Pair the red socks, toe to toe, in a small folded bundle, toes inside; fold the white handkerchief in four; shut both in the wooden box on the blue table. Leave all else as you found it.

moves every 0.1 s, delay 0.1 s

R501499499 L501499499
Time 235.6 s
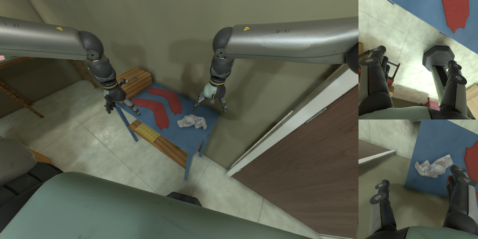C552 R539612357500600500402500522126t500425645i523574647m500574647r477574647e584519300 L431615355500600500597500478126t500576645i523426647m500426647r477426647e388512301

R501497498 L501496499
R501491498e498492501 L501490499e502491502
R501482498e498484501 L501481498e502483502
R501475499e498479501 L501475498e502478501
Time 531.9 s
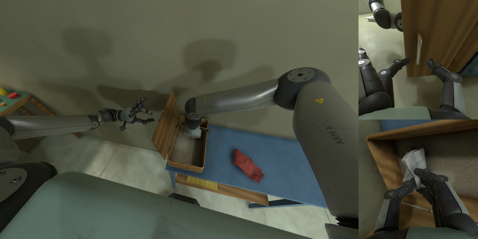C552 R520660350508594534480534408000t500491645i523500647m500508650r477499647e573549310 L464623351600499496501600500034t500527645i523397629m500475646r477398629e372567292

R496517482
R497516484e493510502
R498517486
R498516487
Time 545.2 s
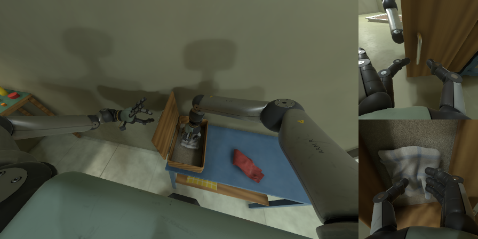C552 R518670350492600502403492521036t500470645i523523646m500524646r477523646e578565308 L463623351600499496501600500034t500527645i523397629m500475646r477398629e372567292

R503469497500499500500t500496500i500510500m500509500r500510500
R504471496500498500500t500501500i500504500m500503500r500504500
R507472493500495499500t500498500i500504500m500504500r500504500
R509474488500491499500t500495500i500505500m500505500r500505500
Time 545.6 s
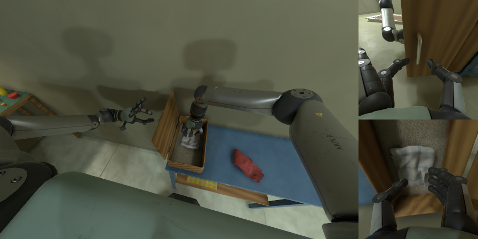C552 R520658349492600502402492519043t500469645i523530646m500529647r477530646e582558308 L463623351600499496501600500034t500527645i523397629m500475646r477398629e372567292

R512477484500487498500t500491500i500509500m500509500r500509500
R514479481500485498500t500489500i500511500m500511500r500511500e513479496
R514480480500484498500t500488500i500512500m500512500r500512500e509471496
R515480479500483497500t500487500i500512500m500512500r500512500e509472495
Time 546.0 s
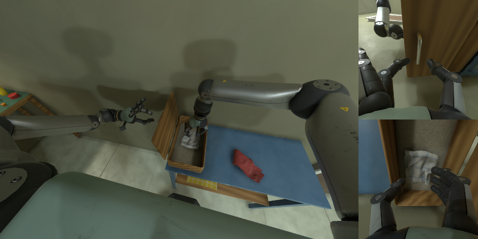C552 R525648343494600501400494499060t500461645i523539647m500539647r477539646e589548306 L463623351600499496501600500034t500527645i523397629m500475646r477398629e372567292

R516480479500482497500t500487500i500512500m500512500r500512500e512476493
R516480479499483497500t500487500i500512500m500512500r500512500
R516479479499483497500t500487500i500512500m500512500r500512500
R515481480499484498500t500488500i500512500m500512500r500512500e509479492
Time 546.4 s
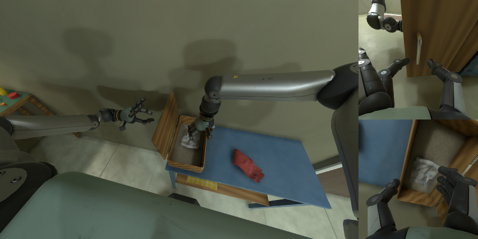C552 R532639334499600501404499473089t500447645i523553647m500553647r477553647e595538302 L463623351600499496501600500034t500527645i523397629m500475646r477398629e372567292

R510489487500489499500t500490500e504485495
R504496495e499494499
Rt500497500
hold
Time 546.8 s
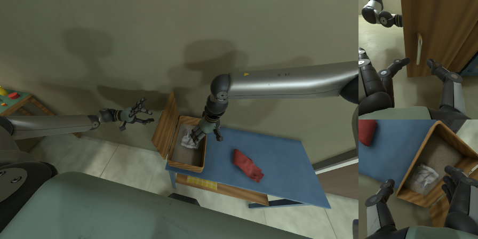C552 R535636330500600500408500461109t500436645i523563647m500563647r477563647e596534301 L463623351600499496501600500034t500527645i523397629m500475646r477398629e372568293

hold
R501499498
R512501494500499500500t500497500i500503500m500503500r500503500
R532506489500496500500t500493500i500507500m500507500r500507500
